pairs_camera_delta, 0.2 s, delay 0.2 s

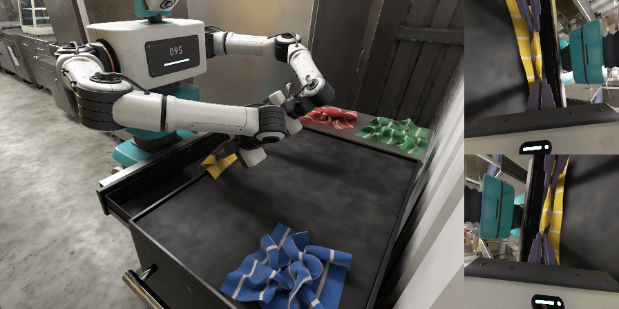R -40 -2 730, -45 23 87, 52 85 5, 4. L 49 -60 829, -70 41 59, -53 -85 -4, 4. Base. Camera 1382, 0 -85 -53

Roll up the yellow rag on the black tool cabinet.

R: position x=+16 y=+8 z=-9 rotation rx=+0.0 ry=-0.1 rz=+0.0 grip=+2 | L: position x=+16 y=+8 z=-10 rotation rx=+0.0 ry=+0.1 rz=+0.0 grip=+2
